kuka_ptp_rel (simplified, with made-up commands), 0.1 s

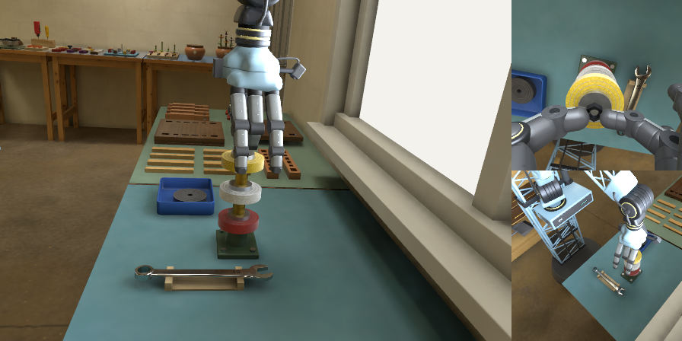R joints 13 25 17 102 -8 55 86, 700 -3 216, -1 1 -100, 17 -98 -1, 11, tips 0 -21 158, 30 95 176, 0 14 160, -30 95 176. Torso joints 471. Camera 617 -749 441, 14 93 -34, 99 -12 8

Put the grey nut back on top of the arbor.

PTP_REL {A1 -1.84, A2 -0.22, A3 -2.33, A4 0.08, A5 1.10, A6 -0.10, A7 8.69}
GRIP(0.0)
